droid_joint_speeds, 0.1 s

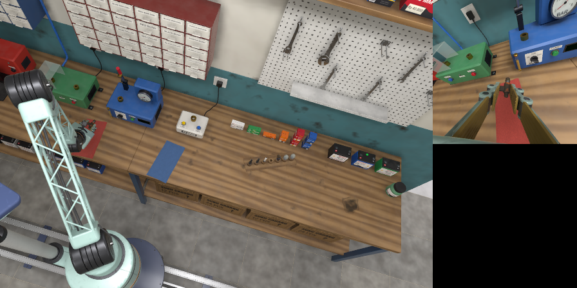R joints -38 50 133 18 -48 37, 681 413 141, 66 23 -72, -13 -91 -40, 30. Torso joints 297. Camera -23 -378 1818, 44 3 -90, 27 -96 11

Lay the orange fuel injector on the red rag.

[0.01, 0.20, 0.03, -0.34, -0.17, -1.15, 1.00, 0.000]
